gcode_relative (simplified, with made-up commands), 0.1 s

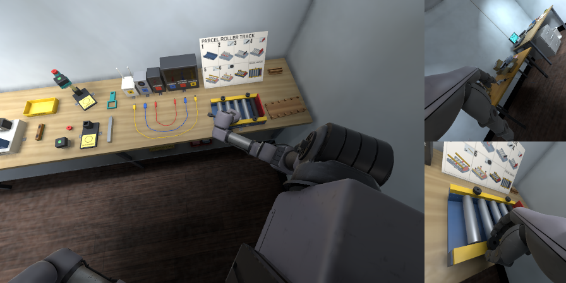R 339 -503 77, -1 0 -100, -6 -100 0, 33, tips 15 22 125, 23 70 125, 5 71 126, -12 41 60, -27 39 54. L 436 496 297, -26 37 -89, 11 -91 -41, 96, tips 15 12 123, 26 -105 124, 5 -106 125, -16 -106 122, -40 -102 103. Base. Head -60 68. Camera 188 -49 924, 19 -32 -93, -87 -50 0

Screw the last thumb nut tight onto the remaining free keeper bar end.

T1 G91 G1 X0.2 Y0.6 Z-0.4 A0.0 B-0.1 C11.6 S32.6
